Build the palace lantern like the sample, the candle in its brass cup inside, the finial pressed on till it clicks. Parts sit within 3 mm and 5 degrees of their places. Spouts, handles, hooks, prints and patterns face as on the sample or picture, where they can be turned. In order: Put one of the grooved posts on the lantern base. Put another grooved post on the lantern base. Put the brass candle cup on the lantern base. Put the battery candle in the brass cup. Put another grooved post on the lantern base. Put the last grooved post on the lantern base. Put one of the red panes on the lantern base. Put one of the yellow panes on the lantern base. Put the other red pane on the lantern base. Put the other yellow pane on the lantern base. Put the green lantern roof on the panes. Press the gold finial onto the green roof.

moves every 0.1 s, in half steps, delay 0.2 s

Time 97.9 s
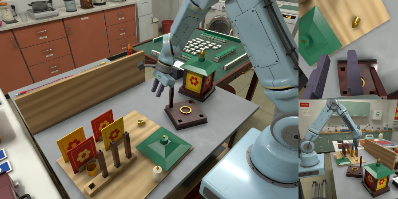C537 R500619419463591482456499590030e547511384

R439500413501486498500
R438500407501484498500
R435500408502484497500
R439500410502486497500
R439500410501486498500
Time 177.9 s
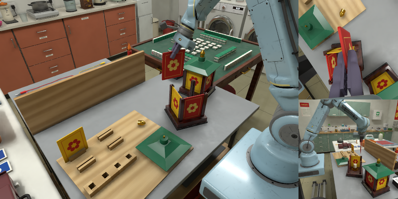C537 R522590444452586482464499593002e560505384

R522528513501502498500
R508520506
R502512501
hold
hold
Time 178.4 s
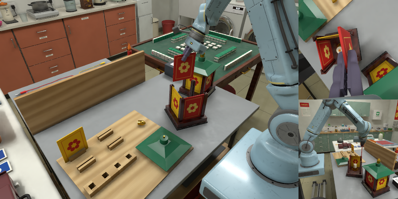C537 R533597450452586484468499595002e561508391

hold
R500500500
R500504500
R501508498
R501510498
R500510500
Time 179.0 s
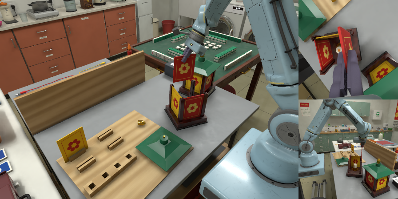C537 R533598450452586485468499595002e561508391

R500510500
R500510500
R500510500
R498508499
R498508499
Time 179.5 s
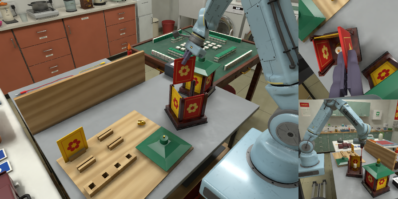C537 R533601450452586485468499595002e560509392

R500506500
hold
R500500500
hold
hold
R500510500
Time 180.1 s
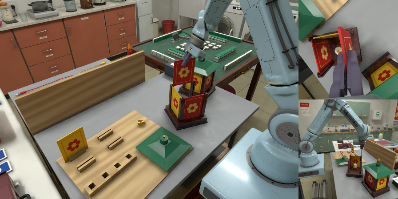C537 R533602450452586485468499595002e559510393

R500522500
R500542500
R500560500
R500570500e474534533
R500570500e475536536
R500570500e479538537
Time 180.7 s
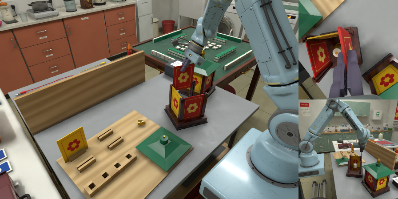C537 R533609450452586485468499595002e557513397

R502566501e483538534
R500556500
R500540500
R501526498
R501518498499500502500
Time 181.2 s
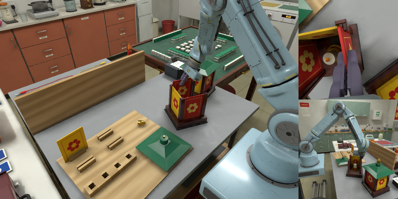C537 R533629450452586485468499595002e551523406

R500510500
hold
hold
hold
R500500500500500500514
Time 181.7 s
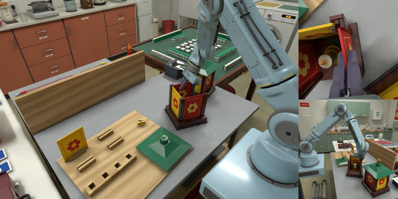C537 R533633450451586485468499595002e551525409

hold
hold
hold
R499498502
R497496505
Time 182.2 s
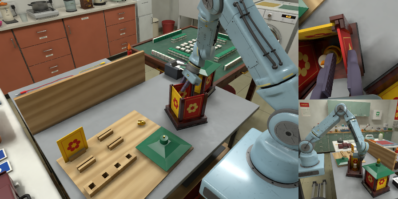C537 R533633450451586485468499595020e551525409

R498490506
R499480504
R498460503
R498434503
R481426492500498500500
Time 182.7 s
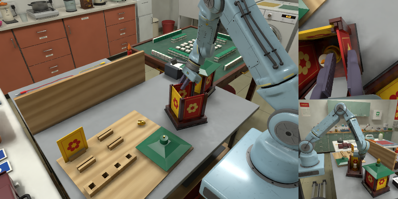C537 R532631451451586484468499595020e551524408

R453432469500496500500
R424454451500494500500
R414476442500490500500
R407492437500488500500
R406498436502488501500
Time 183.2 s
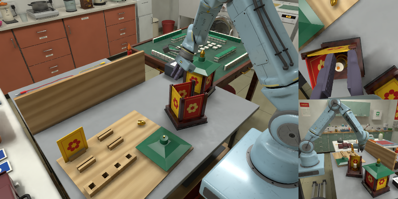C537 R521614444452586483465499594020e552515395

R405500437502488501500
R405500437502488501500
R407500437500488500500e458508458
R406500436500486500500
R406502436502488501500
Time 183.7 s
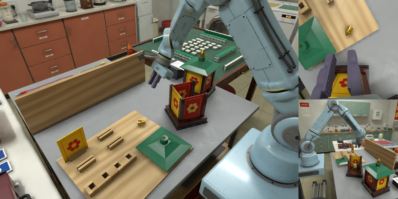C537 R498613429454586479456498590020e543514384

R408500440502488501500
R406498436502488501500
R405500437500488500500
R406500439499488502500
R406500436500488503500
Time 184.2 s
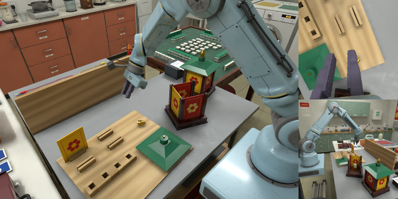C537 R470613409457586473444498583020e532518374

R409500438502488501500
R407500437502488501500
R405506437502488501500
R409512438502488501500
R412520440500488500500
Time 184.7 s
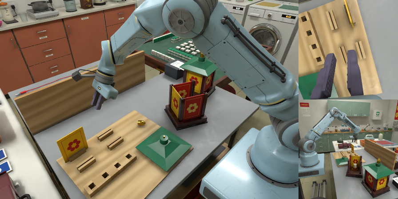C537 R444613392460586469435497576020e521526366

R416530445499490502500e452566478
R432542457500492503500
R455548470502494501500
R476544485
R490534493
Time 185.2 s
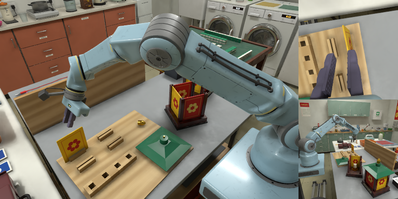C537 R423621377462586466428496569020e508543360

R498518499
hold
hold
R500500500
hold
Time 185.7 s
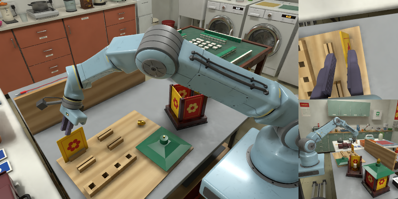C537 R421627376462586465428496569020e505548360

R500504500
R501510498
R501520498
R502530497
R504536498499500502500
R504538498
R503532500
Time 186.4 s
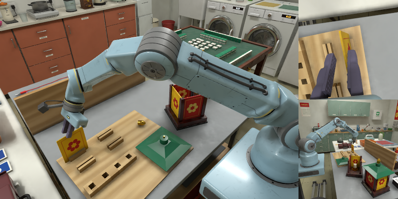C537 R421631376462586466428496569020e504550360

R501520498
R501510498500500500480
R501506498
R501502498
R501500498
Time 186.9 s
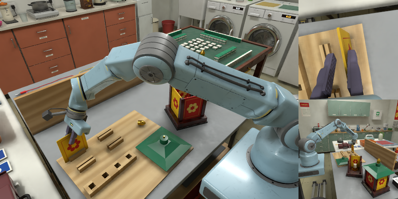C537 R422638375462586465428496569020e503553361

hold
hold
hold
hold
R500488500
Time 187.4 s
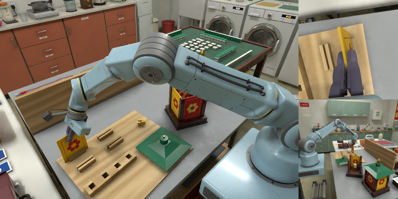C537 R422639375462586465428496569002e503553361

R500474500
R501452498
R504432501500498500500
R512414504500494500500
R520404509500490500500
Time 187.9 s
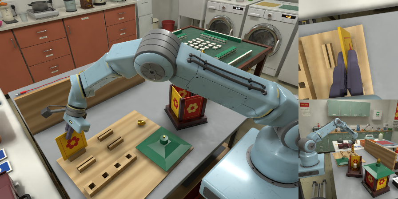C537 R422633375462586465428496569002e505550360

R536400518501484498500
R551406524500478497500
R568416531498476499500
R579430537498476499500
R587442540498476499500e551446521
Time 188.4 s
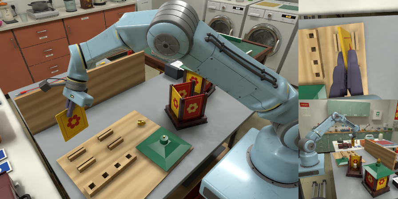C537 R430608378467586461420496560002e513535362

R592454543498476499500
R597464547501476498500
R600472549501476498500
R603480548498476499500
R605486550498476499500
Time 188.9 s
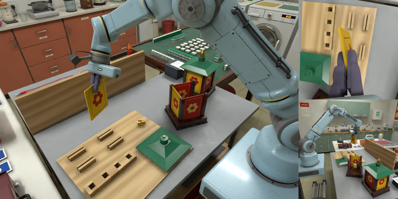C537 R454593389476586455409496541002e528520369

R603490548500476497500
R605494550501476498500
R602498550500478500500
R603500551498476499500
R605500550500476497500
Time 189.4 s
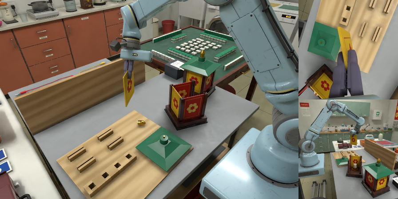C537 R478589401486586451403497523002e541512376

R606500551501476498500
R606502551501476498500
R603502551500476497500
R605502552500476497500
R605502552500476500500
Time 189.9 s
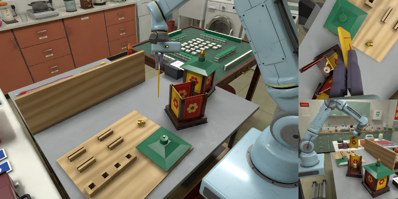C537 R509589416498586450400497500002e552508383

R605502552500476500500e527500521
R605502552500476497500
R600508549501478498500
R591516545500482500500
R571526535500488500500
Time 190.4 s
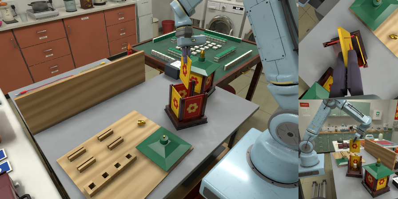C537 R534589429508586450402498481002e561507390

R550534526501492498500
R528530515
R511522505
R502512501
hold
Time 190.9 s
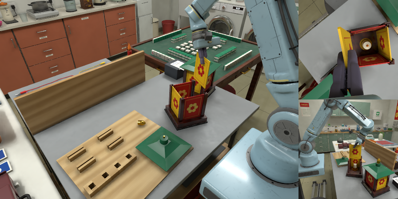C537 R554596439515587452405499468002e564509396

hold
hold
R500502500
R500504500
R501508498
R503510500
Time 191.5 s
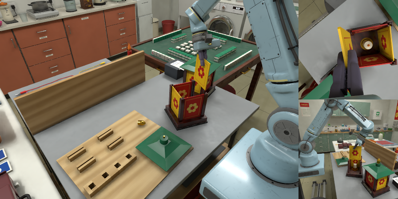C537 R554598439515587453405499469002e564510397

R502510501
R500508500
R500508500
R500510500
R500510500
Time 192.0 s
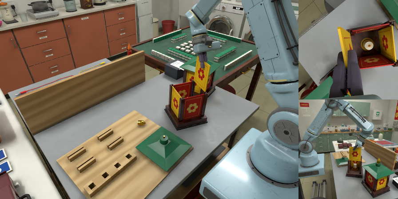C537 R555600439515587452405499469002e564511398

R500508500
R500506500
hold
hold
hold
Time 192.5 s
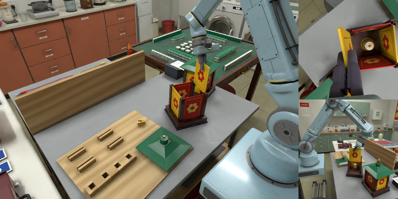C537 R555603439515587453405499469002e563511399

R500510500
R500524500
R500542500
R498558499
R498568499
R498572499
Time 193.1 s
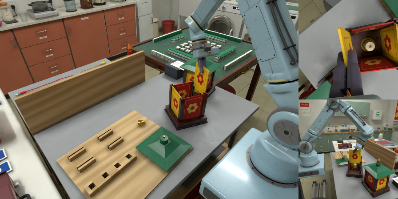C537 R555606439515587452405499469002e562513401

R500570500
R500564500
R500554500
R500540500
R500526500
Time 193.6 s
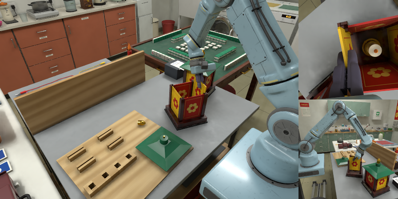C537 R554625439515587452405499469002e557522409

R500518500
hold
R500502500
hold
hold
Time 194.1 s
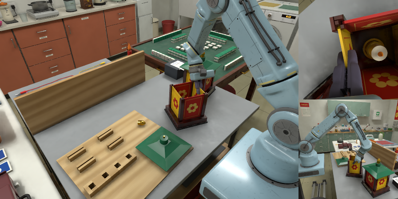C537 R554633439515587453405499469002e555526412

R500502500500500500514
hold
hold
hold
R498498499
R494494498
